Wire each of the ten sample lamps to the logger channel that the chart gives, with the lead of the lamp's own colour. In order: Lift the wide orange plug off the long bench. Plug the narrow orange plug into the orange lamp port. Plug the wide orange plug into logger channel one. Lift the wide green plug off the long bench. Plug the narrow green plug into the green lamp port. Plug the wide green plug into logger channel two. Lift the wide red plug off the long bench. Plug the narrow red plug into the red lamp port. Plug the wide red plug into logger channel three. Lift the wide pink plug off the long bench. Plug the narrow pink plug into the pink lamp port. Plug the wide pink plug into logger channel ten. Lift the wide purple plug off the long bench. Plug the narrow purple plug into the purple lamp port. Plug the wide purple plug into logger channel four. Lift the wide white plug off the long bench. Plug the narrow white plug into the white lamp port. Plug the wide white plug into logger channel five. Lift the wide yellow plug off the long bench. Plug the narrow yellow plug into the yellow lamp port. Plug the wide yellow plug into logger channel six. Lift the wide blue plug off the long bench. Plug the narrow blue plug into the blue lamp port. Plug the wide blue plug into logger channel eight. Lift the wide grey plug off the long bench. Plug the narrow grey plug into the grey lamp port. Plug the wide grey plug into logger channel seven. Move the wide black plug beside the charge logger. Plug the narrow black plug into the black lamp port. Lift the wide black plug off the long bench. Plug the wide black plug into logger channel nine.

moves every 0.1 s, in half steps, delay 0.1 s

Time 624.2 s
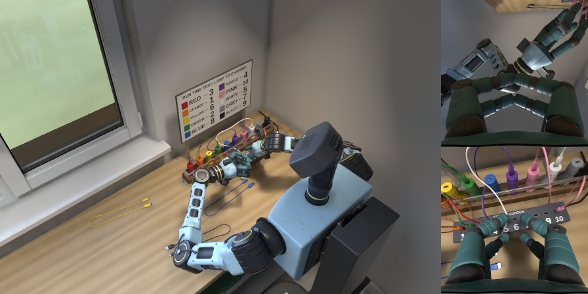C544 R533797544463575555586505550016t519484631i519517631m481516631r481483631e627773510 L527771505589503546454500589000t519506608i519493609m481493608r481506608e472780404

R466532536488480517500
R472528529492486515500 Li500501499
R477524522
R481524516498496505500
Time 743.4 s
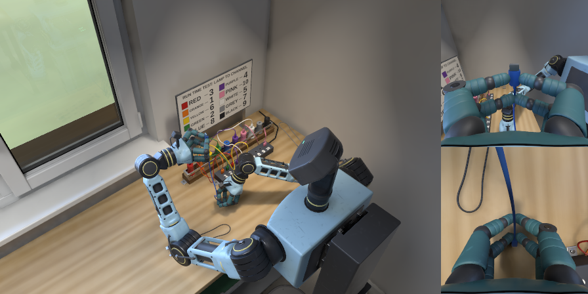C544 R499816486457588480444491582000t519494631i519506631m481509631r481492631e597788493 L489710470587500549549500413011t519513608i519487608m481494609r481507609e469772408

Ri500483491m500483492
hold
hold
R501488502
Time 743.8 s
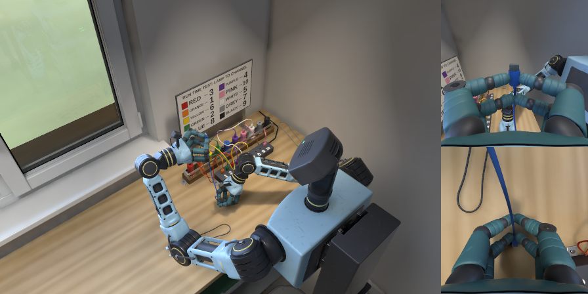C544 R499816486457588480444491582000t519495631i519506631m481508631r481492631e597788493 L489710470587500549549500413011t519513608i519487608m481494609r481507609e469772408

R500472504r500517492 L503500501
R495442509 L495502509500494500500
R492418511t500509496i500486493m500485493r500515493 L484504523500486500500
R487398515500502500500 L467508547500470500500
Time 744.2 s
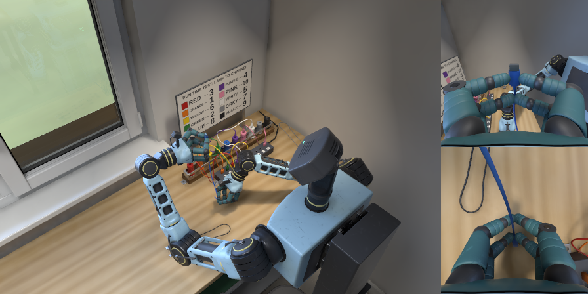C544 R499811487457588480444491582000t519495631i519506631m481508631r481492631e596787494 L489710470586500550550500414011t519513608i519487608m481494609r481507609e469772408

R487390519500506500500i500485492 L449512570500458500500
R494398534502522504500 L435516588500446500500
R502414550505540506500t500510495i500484491m500484492r500517492 L427520599500440500500
R513434574508564512500t500511495i500483491m500483492 L424520602500436500500
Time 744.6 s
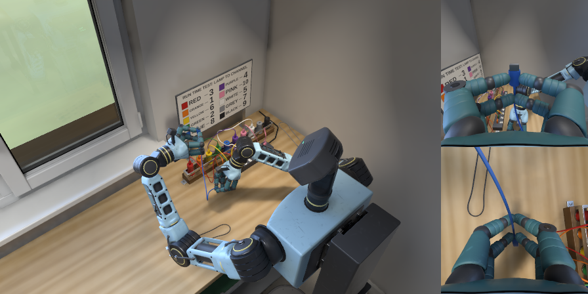C544 R497795491455588483449490585000t519495631i519506631m481508631r481492631e590782497 L480712482574500567567500426011t519513608i519487608m481494609r481507609e469772407

R520450590510584517500 L423520603500434500500
R526462603511594524500 L424520600501434502500
R530464610513598532500 L427520594501436502500
R534466614513596538500 L441516577501448502500
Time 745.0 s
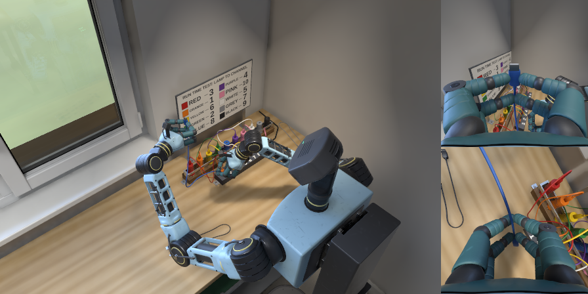C544 R500787506446584509490483598000t519495631i519505631m481508631r481492631e594781499 L468715499548500588588500452011t519513608i519487608m481494609r481507609e469772407

R537464615517592545500 L456510556500460500500
R540464618519584553500 L475506532500476500500
R543462619520578561500e560530476
R547462624523568567500e566530471 L497500504
